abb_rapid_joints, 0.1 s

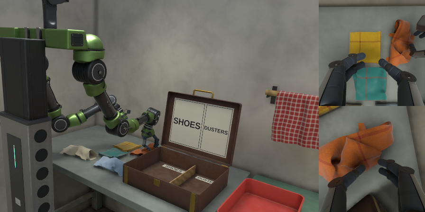R joints -2 26 71 12 -114 31, 637 -199 830, 31 -12 -94, 84 -42 33, 29, tips 0 -23 146, 12 22 147, -12 23 146. L joints -24 12 104 28 -83 105, 563 -26 923, 39 1 -92, -9 -100 -5, 30, tips 0 24 145, 12 -23 147, -12 -23 147. Torso joints 637. Base. Camera -781 -1230 1532, 80 56 -23, 58 -81 5
T_ROB_R: MoveAbsJ [-2.0,26.4,70.9,12.0,-114.3,31.1], vmax, fine, tool0;
T_ROB_R: g_MoveTo 28.6;
T_ROB_R: Set_thumb [0.0,-23.5,145.6];
T_ROB_R: Set_index [11.5,21.9,146.8];
T_ROB_R: Set_middle [-11.5,22.6,146.2];
T_ROB_L: MoveAbsJ [-24.2,11.5,104.1,28.5,-83.2,105.2], vmax, fine, tool0;
T_ROB_L: g_MoveTo 29.9;
T_ROB_L: Set_thumb [0.0,24.1,145.3];
T_ROB_L: Set_index [11.5,-22.9,146.9];
T_ROB_L: Set_middle [-11.5,-22.9,146.8];
Set_torso [636.9];
Set_base [0.0,0.0,0.0];

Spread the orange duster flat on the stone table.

T_ROB_R: MoveAbsJ [-1.3,28.7,66.1,12.8,-114.9,29.0], vmax, fine, tool0;
T_ROB_R: Set_thumb [0.0,-23.4,145.6];
T_ROB_R: Set_index [11.5,22.5,146.9];
T_ROB_R: Set_middle [-11.5,22.7,146.1];
T_ROB_L: g_MoveTo 29.8;
T_ROB_L: Set_thumb [0.0,24.9,145.8];
T_ROB_L: Set_index [11.5,-22.7,146.9];
T_ROB_L: Set_middle [-11.5,-22.7,146.8];
Set_base [0.0,-0.2,0.0];
